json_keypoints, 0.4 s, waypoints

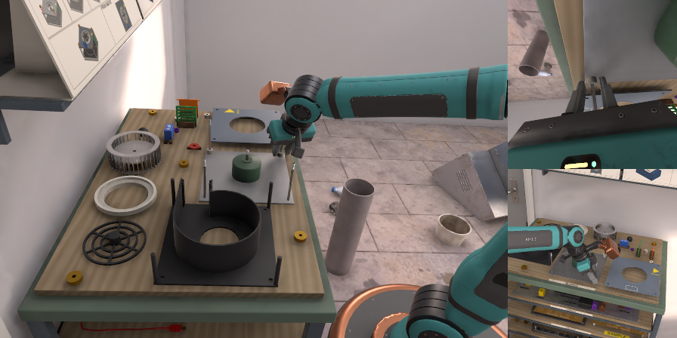R 489 -290 37, 17 -44 -88, 93 37 -1, 26. Camera 528 585 560, 3 -83 -56, -99 -8 7
{"arm": {"points": [468.6, -237.7, 143.1, 467.5, -299.1, 37.4, 510.2, -281.8, 37.0]}}

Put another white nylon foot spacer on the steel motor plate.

{"arm": {"points": [463.7, -223.6, 170.5, 462.6, -285.0, 64.9, 505.3, -267.7, 64.4]}}
